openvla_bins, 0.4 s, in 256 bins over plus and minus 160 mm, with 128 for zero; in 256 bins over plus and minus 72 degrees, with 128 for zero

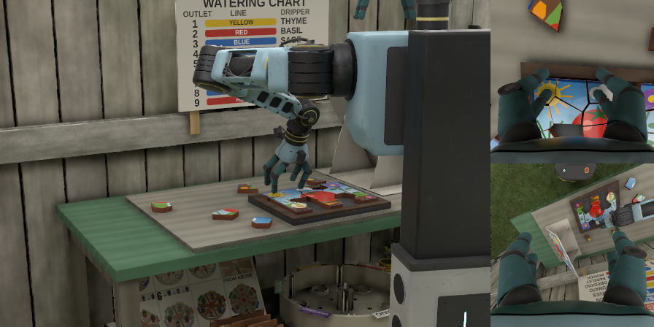R 346 -372 1732, 1 97 23, -99 4 -13, 112, tips 19 -66 131, 19 66 131, -19 66 131, -19 -66 131. L 105 52 1880, -18 83 52, 86 -12 50, 65, tips 19 41 131, 19 -41 131, -19 -41 131, -19 43 131. Base. Camera 545, -1 -97 -23

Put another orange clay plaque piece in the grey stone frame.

128 128 128 128 128 128 255 128 128 128 128 128 128 128 128 128 128 128 128 145 107 158 133 127 130 99 128 118 128 128 138 128 128 138 128 128 118 128 128 128 128
